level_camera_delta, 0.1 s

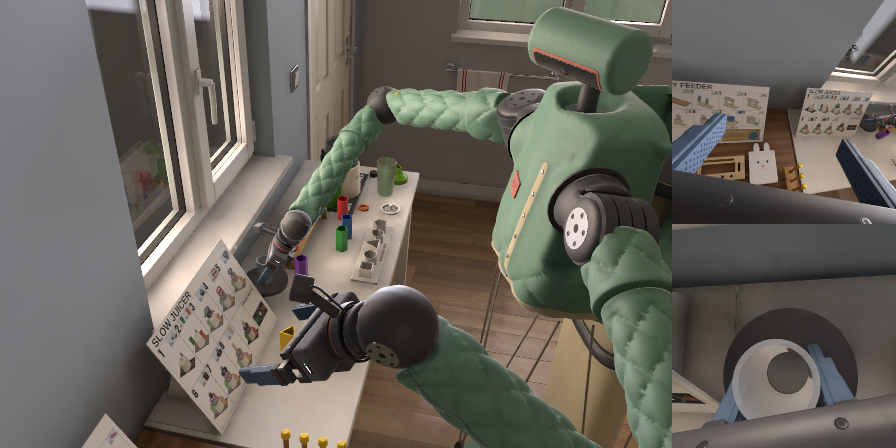R -210 1140 1459, -50 87 2, 4 0 100, 47. L -73 574 593, -68 57 47, 50 -10 86, 110. Base. Camera 1230, 0 55 84, 100 -1 0

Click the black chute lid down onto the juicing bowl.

R502488506500502500490 L500500500500500500500 B500500500
